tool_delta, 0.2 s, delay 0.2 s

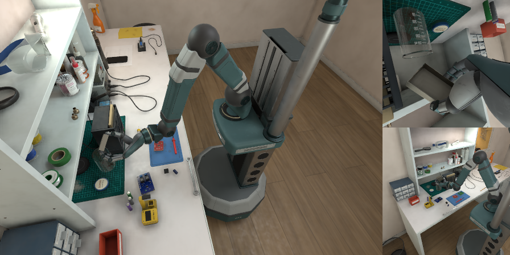R -319 621 457, -94 -34 4, -20 47 -86, 55, tips 16 11 124, 21 80 125, 4 81 125. Camera 804, 0 76 65, 100 0 0

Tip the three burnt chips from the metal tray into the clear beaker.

R457498439482539532486t500519498i501489499m500493499
